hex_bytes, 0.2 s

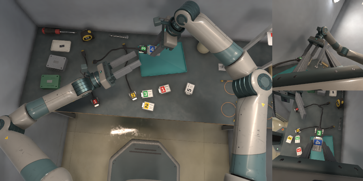R 84 797 407, -36 93 -4, 7 7 99, 41. L -3 718 324, 88 -19 43, 26 -56 -79, 66. Camera 1771, 0 97 25, 100 0 0

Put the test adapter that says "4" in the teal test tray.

7128499F37777577DCFD08008008008008008007C1
